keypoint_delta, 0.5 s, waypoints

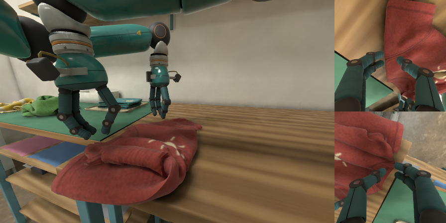R -155 97 229, 10 100 1, -99 10 -10, 17, tips 0 -18 145, 12 17 146, -12 17 146. L -24 97 374, 1 100 -3, 46 -4 -89, 27, tips 0 23 146, 12 -22 146, -12 -21 146. Base. Head 18 14. Camera 146, 0 24 97, 100 0 0

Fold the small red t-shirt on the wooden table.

R498531506506499490497501501t500499500i500501500m500500500 L499532502501500495498500503t500501500i500500500m500500500 B500500500
